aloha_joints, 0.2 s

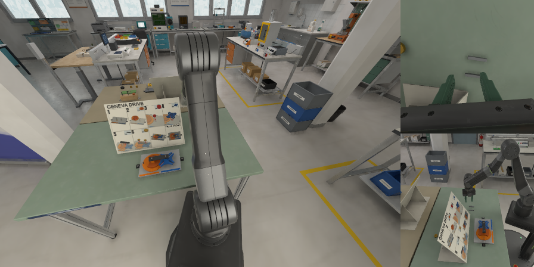R joints -24 39 89 3 54 -104, 521 145 94, -4 3 -100, -81 -59 1, 45. Torso joints 480. Base. Camera -88 16 675, 70 13 -70, 19 -98 0
[-0.419, 0.672, 1.545, 0.055, 0.945, -1.818, 0.41, 0.480, 0.000, 0.000, 0.000]

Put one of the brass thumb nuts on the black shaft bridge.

[-0.387, 0.767, 1.354, 0.081, 1.049, -1.896, 0.41, 0.480, 0.000, 0.000, 0.000]
